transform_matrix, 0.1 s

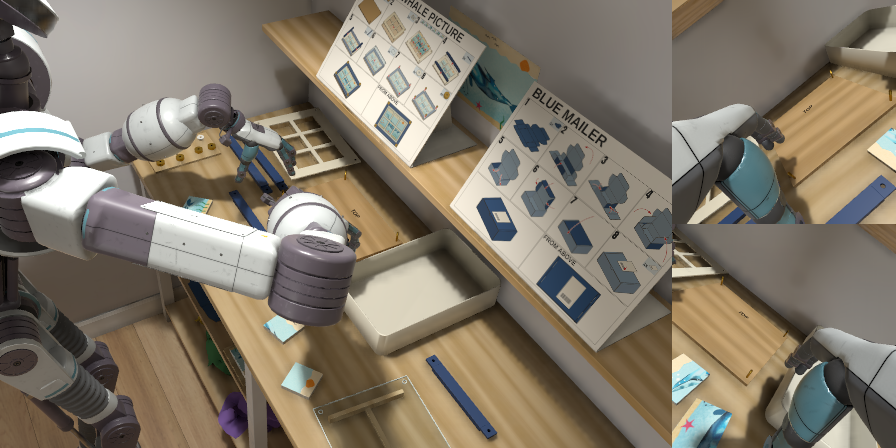R 606 -173 134, -1 1 -100, 99 16 -1, 119, tips 21 -14 152, 30 130 154, 6 130 155. L 611 169 141, 1 0 -100, -98 18 -1, 119, tips 21 14 152, 33 -129 154, 9 -130 154. Base. Camera -12 -1177 1342, 39 62 -68, 87 -50 5
right matrix: -0.164 0.986 -0.009 0.606 0.986 0.164 0.007 -0.173 0.008 -0.007 -1.000 0.134; gripper: 0.119; thumb: 0.021 -0.014 0.152; index: 0.030 0.130 0.154; middle: 0.006 0.130 0.155
left matrix: -0.175 -0.984 0.013 0.611 -0.985 0.175 -0.005 0.169 0.003 -0.014 -1.000 0.141; gripper: 0.119; thumb: 0.021 0.014 0.152; index: 0.033 -0.129 0.154; middle: 0.009 -0.130 0.154
base: 0.000 0.000 0.000

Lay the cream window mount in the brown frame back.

right matrix: -0.163 0.987 -0.007 0.606 0.987 0.163 0.006 -0.173 0.007 -0.006 -1.000 0.134
left matrix: -0.176 -0.984 0.014 0.614 -0.984 0.176 -0.006 0.171 0.004 -0.015 -1.000 0.140; thumb: 0.021 0.012 0.153; index: 0.033 -0.124 0.155; middle: 0.009 -0.128 0.154
